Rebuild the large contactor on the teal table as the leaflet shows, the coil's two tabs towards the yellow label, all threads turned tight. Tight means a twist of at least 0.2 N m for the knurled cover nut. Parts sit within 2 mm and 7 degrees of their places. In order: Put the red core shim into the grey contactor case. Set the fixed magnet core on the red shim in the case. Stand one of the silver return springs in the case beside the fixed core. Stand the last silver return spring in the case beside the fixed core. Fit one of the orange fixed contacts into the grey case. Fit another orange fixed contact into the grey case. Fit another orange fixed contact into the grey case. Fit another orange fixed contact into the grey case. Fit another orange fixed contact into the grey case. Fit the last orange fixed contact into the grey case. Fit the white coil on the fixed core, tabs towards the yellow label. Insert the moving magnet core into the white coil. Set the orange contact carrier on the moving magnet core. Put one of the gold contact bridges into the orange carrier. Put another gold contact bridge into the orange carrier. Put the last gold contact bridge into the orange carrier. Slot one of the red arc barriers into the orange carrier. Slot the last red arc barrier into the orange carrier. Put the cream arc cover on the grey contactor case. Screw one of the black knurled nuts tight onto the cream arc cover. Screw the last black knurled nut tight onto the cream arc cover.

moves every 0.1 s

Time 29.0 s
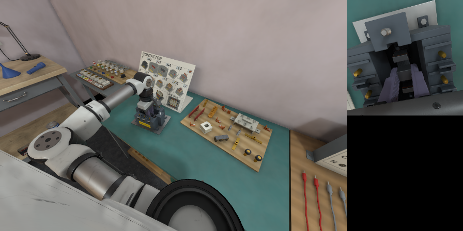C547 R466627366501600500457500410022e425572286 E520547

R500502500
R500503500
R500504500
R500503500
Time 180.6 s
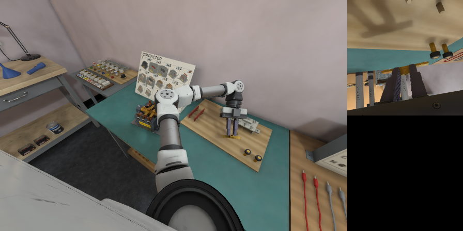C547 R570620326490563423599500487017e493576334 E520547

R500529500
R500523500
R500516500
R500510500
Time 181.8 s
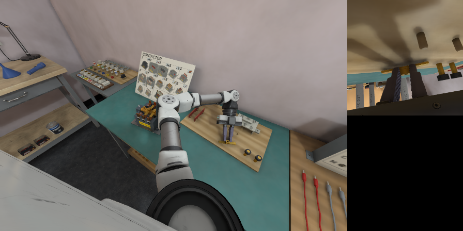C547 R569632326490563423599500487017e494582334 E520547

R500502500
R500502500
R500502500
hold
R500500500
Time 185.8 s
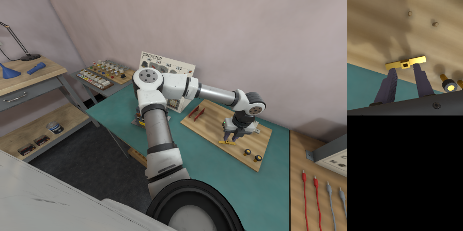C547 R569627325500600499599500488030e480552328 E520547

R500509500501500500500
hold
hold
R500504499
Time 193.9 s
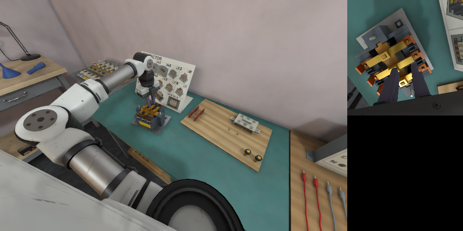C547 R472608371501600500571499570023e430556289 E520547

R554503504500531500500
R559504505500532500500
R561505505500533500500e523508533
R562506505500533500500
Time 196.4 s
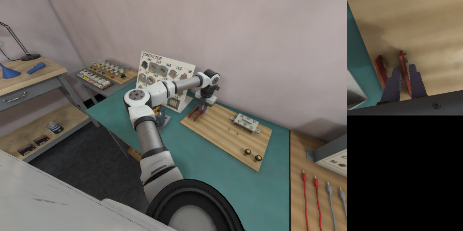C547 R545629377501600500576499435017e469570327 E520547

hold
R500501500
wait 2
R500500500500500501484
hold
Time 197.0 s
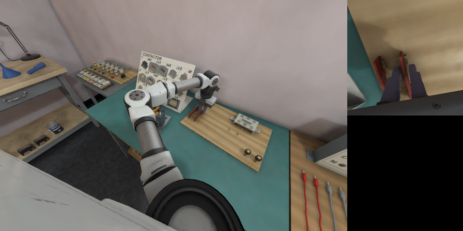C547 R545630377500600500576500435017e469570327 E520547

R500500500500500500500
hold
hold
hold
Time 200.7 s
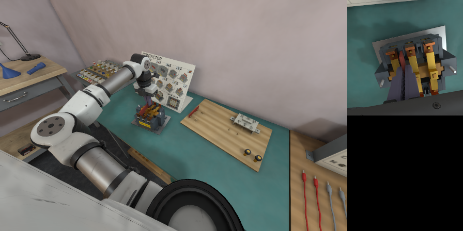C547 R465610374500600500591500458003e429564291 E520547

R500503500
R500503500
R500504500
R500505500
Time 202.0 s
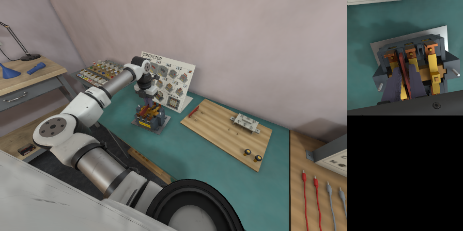C547 R465613374501600500591499458016e429565292 E520547

R500500500
hold
R500495500
R500487500
R504484500
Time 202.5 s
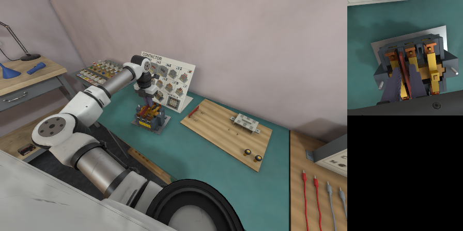C547 R465610373501600500591499458016e429564291 E520547

R512488499500502500500
R524494497500503500500
R535499496500504500500
R544502496500505500500
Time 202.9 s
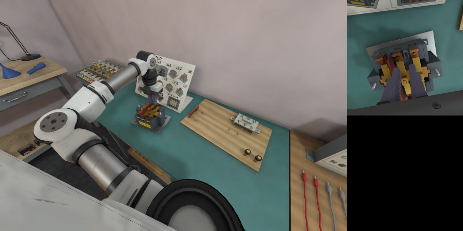C547 R474607372501600500589499454016e431562294 E520547

R550505497500505500500
R553507499500505500500
R554508502500505500500
R553508505500505499500e524506529
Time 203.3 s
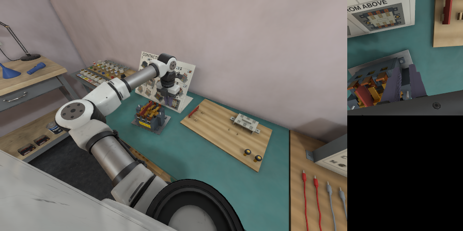C547 R496610372500600500585500448016e438562303 E520547

R552509508500505499500
R551510511500505500500
R551511514500505500500
R548513515500505500500
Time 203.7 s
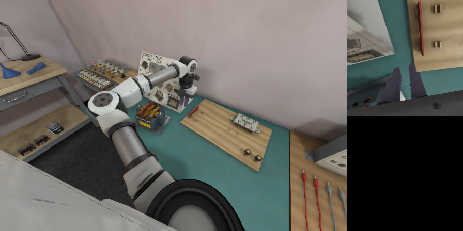C547 R518614376500600499581499442016e451564316 E520547

R542514516500504500500
R535514514501504500500
R528514511501503499500
R519514508500503499500
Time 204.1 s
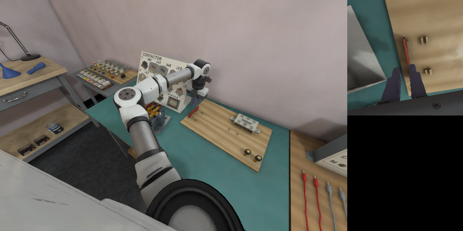C547 R534620382500600499578499437016e464567325 E520547

R511513505
R505510502500501500500
R502504501
hold
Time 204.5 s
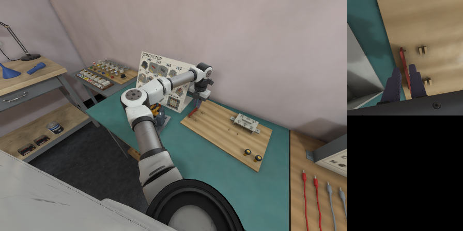C547 R537624383501600499577499436016e467569326 E520547

R500500500
hold
R500502500
R500506500501501500500
R500510500
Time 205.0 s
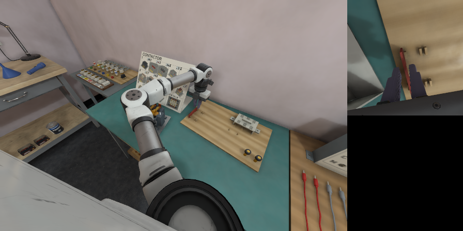C547 R537625383501600499576499435016e467569326 E520547

R499512500
R499511500
R500509500
R500506500
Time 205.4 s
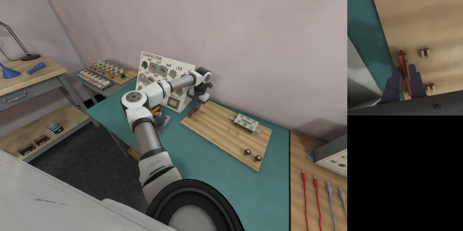C547 R537629383501600500576499435016e466571326 E520547

hold
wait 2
R500500500500500500484
hold
hold
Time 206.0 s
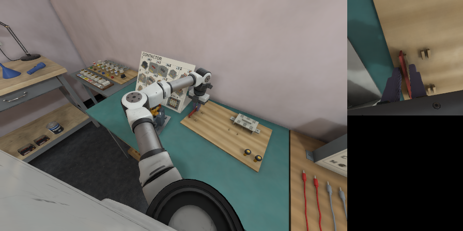C547 R536630383501600500576499435016e466572326 E520547

hold
hold
hold
R500494501
R500485501
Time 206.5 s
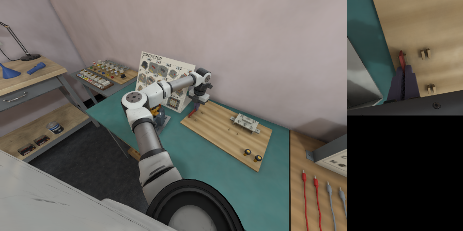C547 R536630383501600500576499435003e466571326 E520547

R499477500500499500500
R496473499
R488472497500498500500
R475473495500496500500
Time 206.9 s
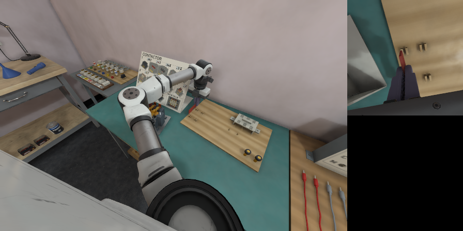C547 R534619383501600500577499436003e465566325 E520547

R463475492500495500500
R454476489499495500500
R449479488499494500500
R447482488500494500500e466496473
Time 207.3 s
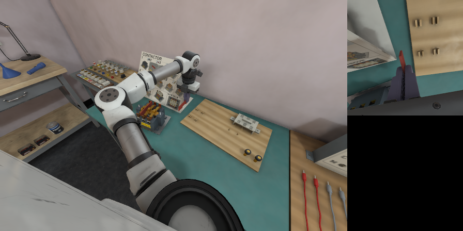C547 R516609379501600500582499443003e452561316 E520547

R447486488500495500500
R446489488499495500500
R446492488499494501500
R448495488499494501500
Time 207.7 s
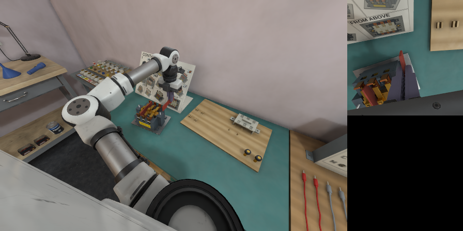C547 R493604374501600500586499449003e439560303 E520547

R453497489500494500500
R459499491500495500500
R468504493500496500500
R478509495500497500500
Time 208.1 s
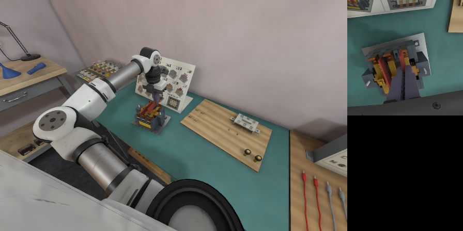C547 R477603370501600500590499455003e431561293 E520547

R487512497
R495514499500499501500
R499512500
hold
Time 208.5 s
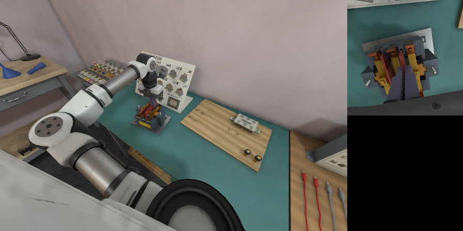C547 R472609369500600500591500458003e429563291 E520547

hold
hold
R500500500
R500502501500500499500
R500503501
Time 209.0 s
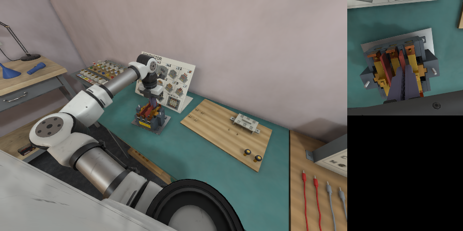C547 R472610370501600500591499458003e429564291 E520547

R500502500
R500502500
R500502500
R500503500
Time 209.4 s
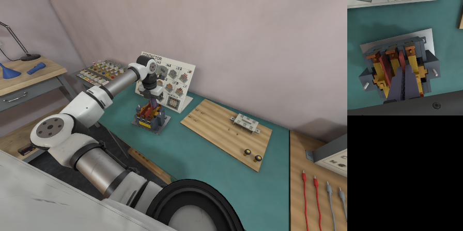C547 R472611370501600500591499458003e429564291 E520547

R500503500
R500504500
R500504500
R500504500
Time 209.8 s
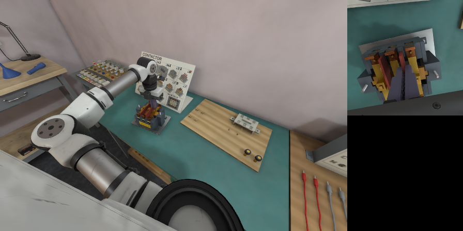C547 R472612370501600500591499458003e429565291 E520547

R500503500
R500502500
hold
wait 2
R500501500500500500521
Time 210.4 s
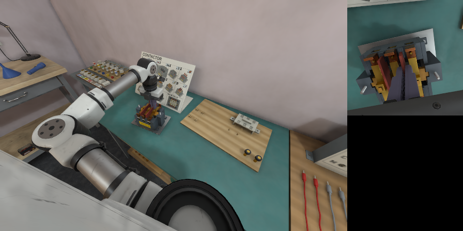C547 R472613370501600500591499458003e428565291 E520547

hold
hold
hold
hold
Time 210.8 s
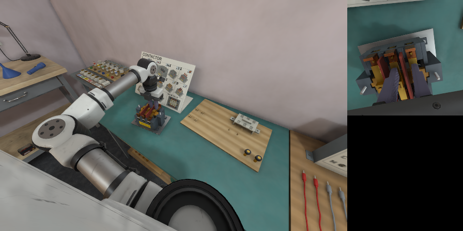C547 R472613370501600500591499458024e428565291 E520547

hold
R500499500
R500494500
R500486500
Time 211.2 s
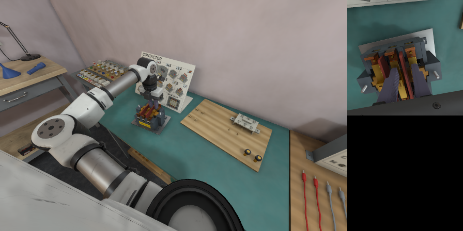C547 R472612369501600500591499458024e428565291 E520547

R507483499500501500500
R517486498500502500500
R530492497499503500500
R540495496500503500500
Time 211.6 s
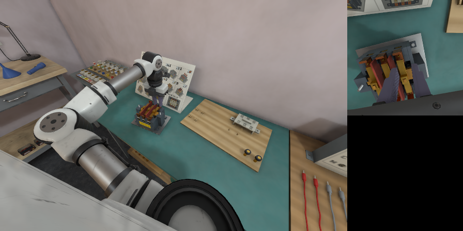C547 R481607369501600499589499455024e431562293 E520547

R548497495500503500500
R552498494500503500500
R554500494500503500500
R554501494500502500500
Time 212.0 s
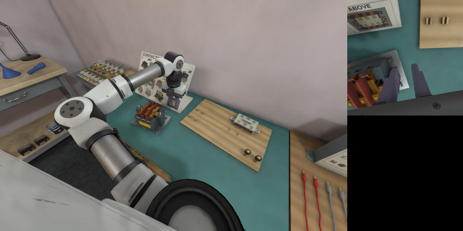C547 R503606366500600500587499451024e438559302 E520547

R554501494500502499500
R554501494500503499500
R554502494500503500500e528502526
R554503494500503500500e531502526
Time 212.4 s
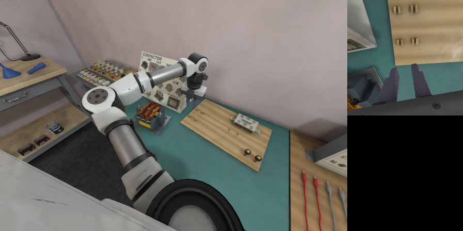C547 R526607363501600500585499448024e449558313 E520547

R554504494500503500500
R553503494500503500500
R554503495500503500500
R554504495500502499500
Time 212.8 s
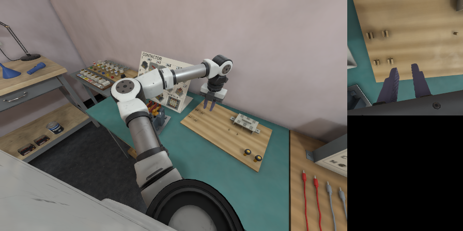C547 R549608361500600499583499444024e465558323 E520547

R554505494500502499500
R553505494500503500500
R553506494500503500500
R554507494500503500500
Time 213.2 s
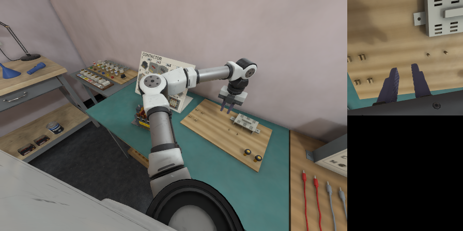C547 R572610358500600499581499441024e484558330 E520547

R554508495501503499500
R553509495501503499500
R549510495500503500500
R544511495500503500500
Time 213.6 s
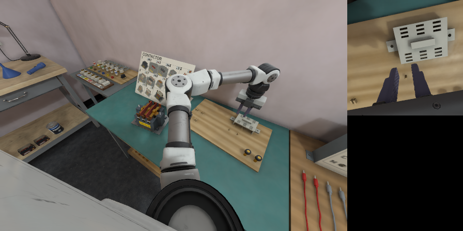C547 R594614355500600499578499438024e504560333 E520547

R537512496
R529513497501502499500
R519514498
R510513499500501500500
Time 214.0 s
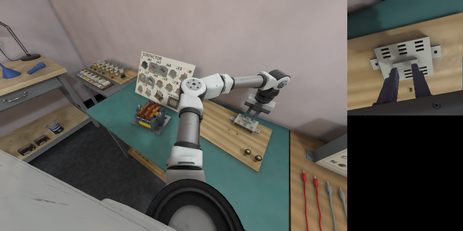C547 R605620354500600499577499436024e516563333 E520547

R504508499500501500500
hold
R500501500
hold
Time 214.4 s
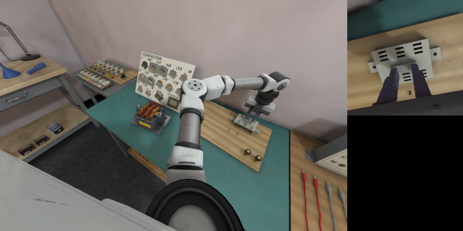C547 R605622354500600499576499435024e517564333 E520547

R500500500500500500537
R500500500
hold
hold
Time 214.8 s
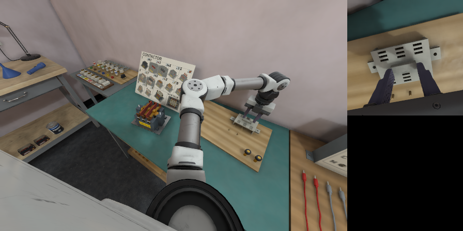C547 R605622354500600499576499435049e517564333 E520547

hold
hold
hold
R499502501
R498504502
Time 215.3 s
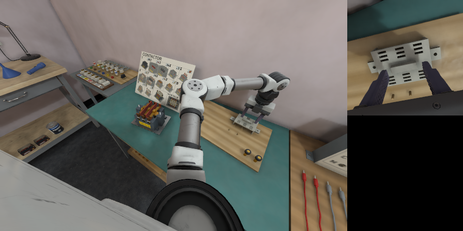C547 R605622354500600499576499435061e517564333 E520547

R498507502
R499508501
R500508500
R500507500
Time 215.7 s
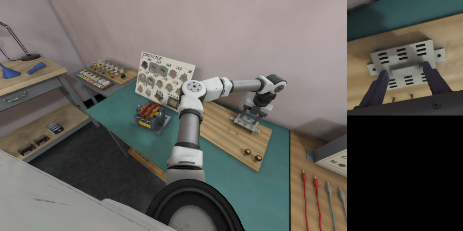C547 R605625355500600499576499435061e517566334 E520547

R500506500
R500504500
R500502499
hold
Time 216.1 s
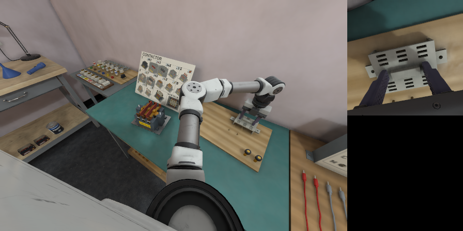C547 R605627355500600499576499435061e517567334 E520547

R500500500
hold
R500500500500500500479
hold
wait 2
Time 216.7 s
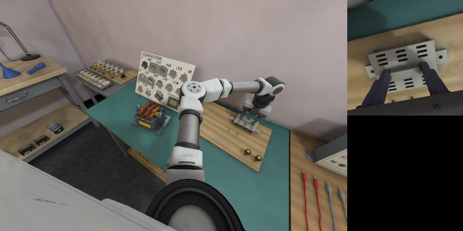C547 R605627355500600499576499435050e517567334 E520547

hold
hold
hold
R500494500
R500485500
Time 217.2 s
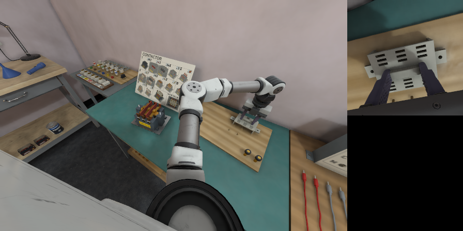C547 R605626355500600499576499435050e517566334 E520547

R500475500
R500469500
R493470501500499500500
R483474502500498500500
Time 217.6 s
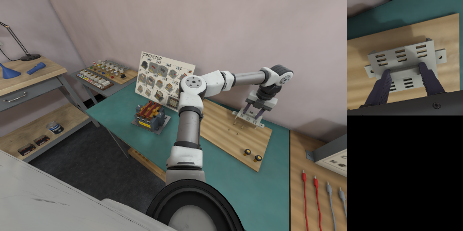C547 R603614355501600499577499436050e516561333 E520547

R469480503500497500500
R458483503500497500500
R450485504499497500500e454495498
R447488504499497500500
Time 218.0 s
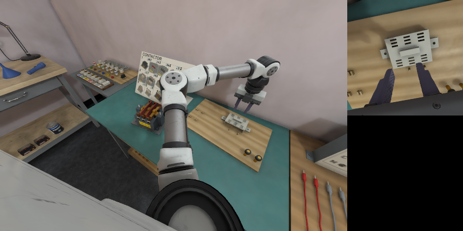C547 R584606356501600499579499439040e500556333 E520547

R453492503
R473496502500499501500
hold
hold
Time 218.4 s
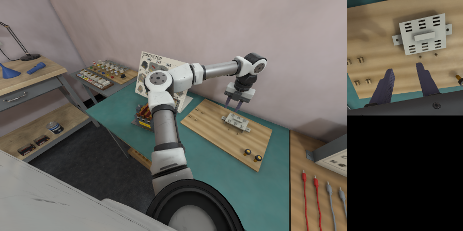C547 R575605357501600500580499440040e488555331 E520547

R508507500500500500521
R515514499500501500500
R525521498
R530525498500501500500
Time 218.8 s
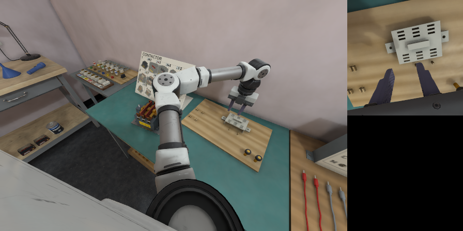C547 R581610357500600499580499440041e494558332 E520547

R529525498500502500500
R524522499
R516518499
R510514499
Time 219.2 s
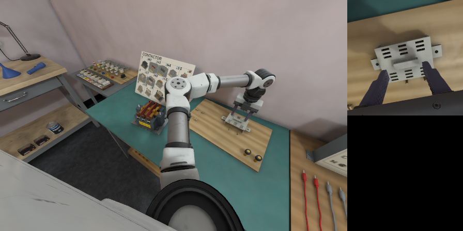C547 R591620356500600499579499438061e503563334 E520547

R504508500
hold
R500500500
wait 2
R499503500500501500500
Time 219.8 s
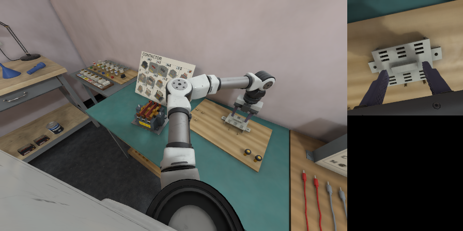C547 R592622356500600499579499438061e504564334 E520547

R499507500
R499510500
R500510500
R500508500
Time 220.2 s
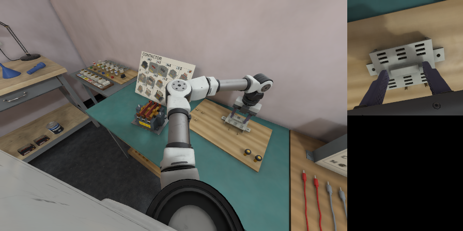C547 R592625356500600499578499438061e504565334 E520547

R500506500
hold
hold
hold
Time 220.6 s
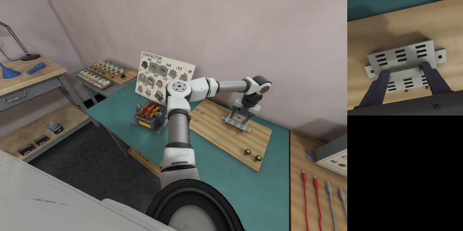C547 R592627356500600499578499438061e504566334 E520547

R500500500500500499479
hold
R500500500500500500500
hold
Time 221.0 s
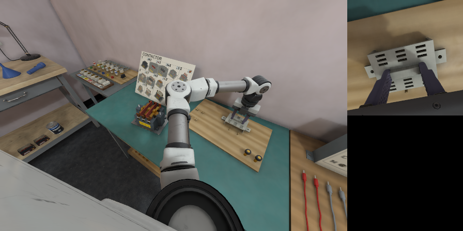C547 R592627356501600499578499438050e504566334 E520547

hold
hold
R500495500
R500487500
R500477500
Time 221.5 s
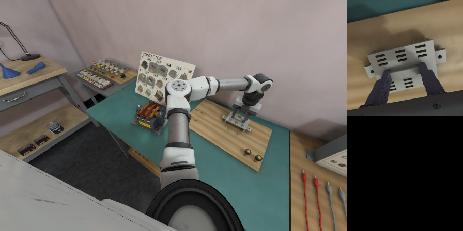C547 R592623356501600499578499438050e504565334 E520547

R499471500
R494470501500499500500
R484473502500498500500
R472478502500498500500
